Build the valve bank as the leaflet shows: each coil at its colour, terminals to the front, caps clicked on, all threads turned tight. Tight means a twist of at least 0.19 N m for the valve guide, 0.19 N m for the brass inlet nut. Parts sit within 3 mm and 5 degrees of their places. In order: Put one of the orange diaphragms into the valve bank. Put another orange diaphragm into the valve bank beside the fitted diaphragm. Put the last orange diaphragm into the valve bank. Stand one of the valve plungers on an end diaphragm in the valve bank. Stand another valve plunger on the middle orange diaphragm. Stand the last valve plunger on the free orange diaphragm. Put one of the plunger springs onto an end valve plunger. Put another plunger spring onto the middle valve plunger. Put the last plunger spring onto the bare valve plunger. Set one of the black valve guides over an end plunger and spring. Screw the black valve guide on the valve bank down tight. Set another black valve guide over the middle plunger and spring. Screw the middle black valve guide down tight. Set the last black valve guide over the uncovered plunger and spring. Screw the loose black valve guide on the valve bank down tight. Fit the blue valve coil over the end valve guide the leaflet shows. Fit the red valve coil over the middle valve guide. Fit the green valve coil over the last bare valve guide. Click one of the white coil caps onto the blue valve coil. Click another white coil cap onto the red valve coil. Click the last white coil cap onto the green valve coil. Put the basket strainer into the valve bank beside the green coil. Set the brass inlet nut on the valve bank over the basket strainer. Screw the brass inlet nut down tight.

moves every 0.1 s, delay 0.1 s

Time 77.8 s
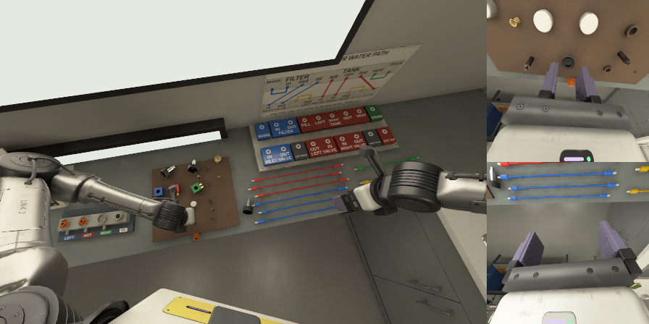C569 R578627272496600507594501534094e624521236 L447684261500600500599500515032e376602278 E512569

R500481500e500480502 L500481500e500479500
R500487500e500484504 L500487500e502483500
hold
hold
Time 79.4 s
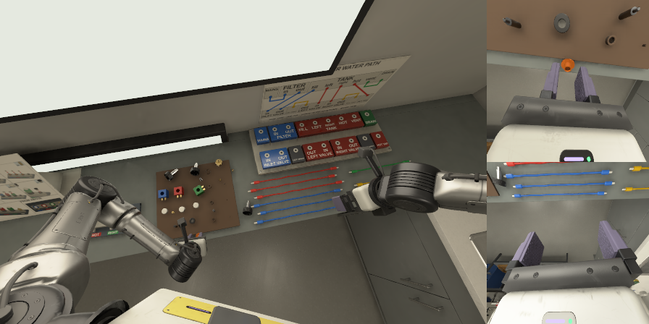C569 R577627270496600507595501532094e622520234 L454695244492592537599503513029e392627272 E512569

L501505497503500501500
L500502499
L500501500
hold
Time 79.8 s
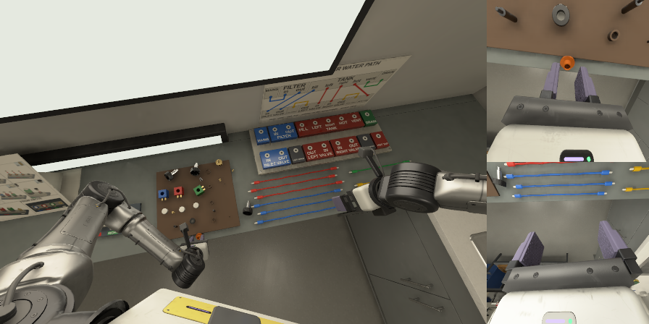C569 R577627270496600507595501532094e622520234 L455697242491591541599504514029e396631269 E512569

hold
L499506503501500500500
L499512505
L499514506501500500500
L499511505
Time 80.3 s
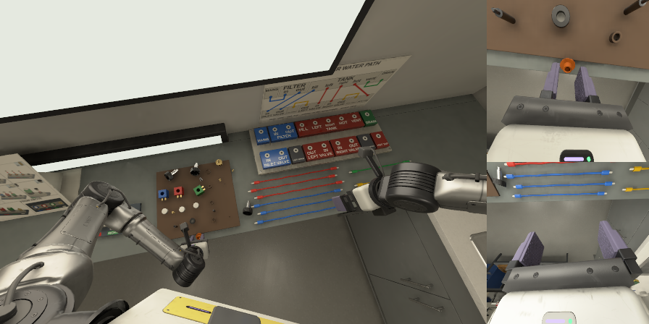C569 R577627270496600507595501532094e622520234 L454700243491590542599504514029e396631269 E512569

L499507503
hold
hold
L500499500500500500497
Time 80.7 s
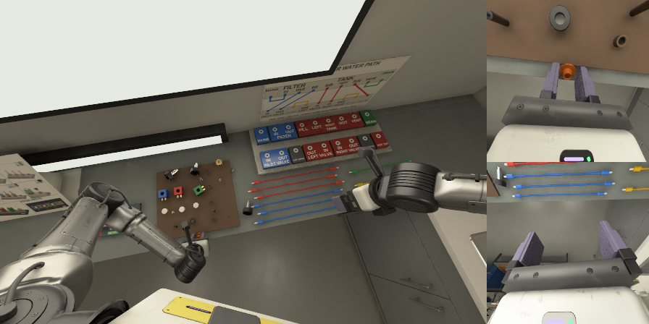C569 R577627270496600507595501532094e622520234 L454703245491590542599504514029e396632268 E512569

hold
hold
hold
L500500500500500500497
hold
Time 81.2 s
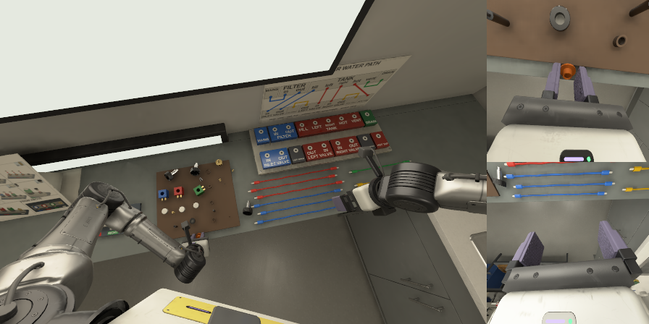C569 R577627270496600507595501532094e622520234 L454703245491590542599504514023e395631268 E512569

L500500500500500500497
hold
L500500500500500500497
hold
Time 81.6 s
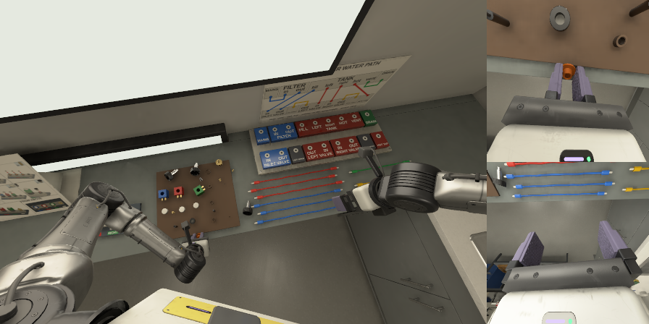C569 R577627270496600507595501532094e622520234 L454703245491590542599504514017e395631268 E512569

L500500500500500500497
hold
L500500500500500500497
hold
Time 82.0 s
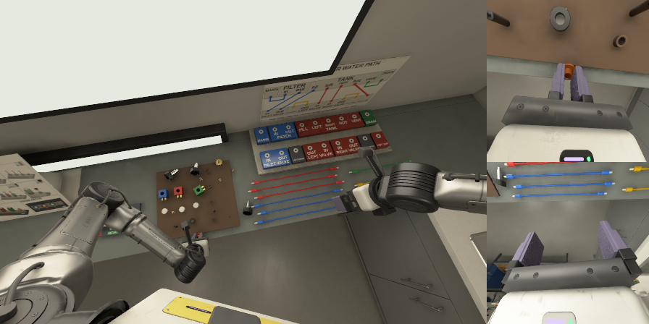C569 R577627270496600507595501532094e622520234 L454703245491590542599504514014e395631268 E512569

L500500500500500500497
hold
hold
hold
L500489500e499496505
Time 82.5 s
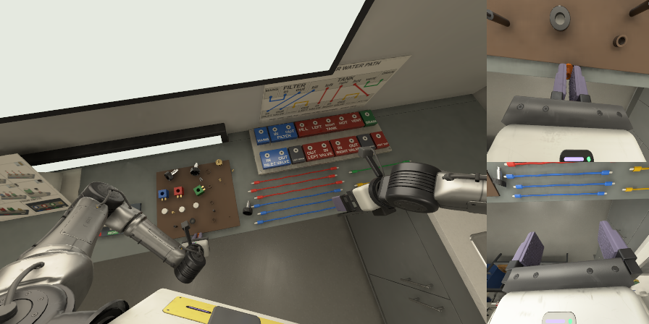C569 R577627270496600507595501532094e622520234 L454703245491590542599504514010e395631268 E512569

L497476500e494491507
L485464503497500499500e478478508
L470461505494500499500e459465504
L453467509492500499500e438452490
